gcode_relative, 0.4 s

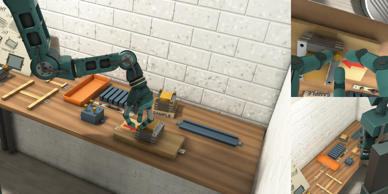R 409 -221 95, 5 3 -100, -25 97 2, 23, tips 0 -20 152, 17 10 153, -17 10 153. Base. Camera -199 -975 794, 55 66 -52, 80 -59 9

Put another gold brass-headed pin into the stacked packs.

G91 G1 X-27.2 Y69.8 Z21.7 A-0.8 B1.0 C1.3 S23.3
